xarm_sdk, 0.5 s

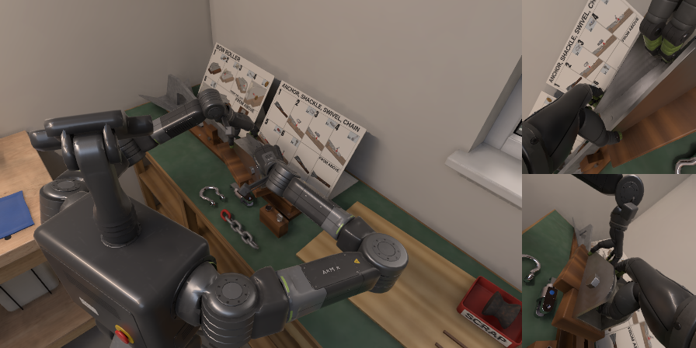R 525 13 201, 48 26 -84, 47 73 50, 45, tips 17 14 125, 23 74 125, 7 74 125, -10 43 56, -22 41 51. L 612 155 176, 9 16 -98, -84 54 1, 67, tips 15 -10 125, 21 -93 127, 4 -91 126, -12 -91 122, -28 -89 109. Base. Camera -183 -408 941, 62 38 -69, 53 -85 1
right.set_servo_cartesian([524.7, 12.8, 200.8, 149.4, 13.1, 140.0])
right.set_gripper_position(394)
right.move_thumb(16.5, 14.3, 124.6)
right.move_index(23.1, 73.7, 125.0)
right.move_middle(7.3, 74.0, 125.1)
right.move_ring(-9.9, 42.6, 56.2)
right.move_little(-22.0, 41.5, 51.1)
left.set_servo_cartesian([611.8, 155.3, 175.6, 179.3, 10.6, -122.9])
left.set_gripper_position(596)
left.move_thumb(14.9, -9.6, 124.8)
left.move_index(21.1, -93.1, 126.7)
left.move_middle(4.3, -90.8, 125.8)
left.move_ring(-12.4, -90.7, 121.7)
left.move_little(-27.6, -88.8, 109.3)
base.move(0.0, 0.0, 0.0)

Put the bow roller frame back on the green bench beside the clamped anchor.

right.set_servo_cartesian([521.2, 12.3, 207.7, 149.3, 13.1, 139.9])
right.set_gripper_position(262)
right.move_thumb(17.4, 48.3, 115.6)
right.move_index(22.1, 61.2, 122.8)
right.move_middle(5.5, 61.2, 120.7)
right.move_ring(-10.0, 42.1, 56.4)
right.move_little(-21.7, 41.5, 51.2)
left.set_servo_cartesian([610.1, 156.1, 181.0, 179.7, 10.7, -122.6])
left.set_gripper_position(462)
left.move_thumb(13.4, -41.5, 118.8)
left.move_index(20.8, -88.9, 127.4)
left.move_middle(4.3, -76.6, 124.1)
left.move_ring(-12.2, -83.0, 121.2)
left.move_little(-27.9, -90.1, 108.6)
base.move(16.6, 128.9, 6.9)
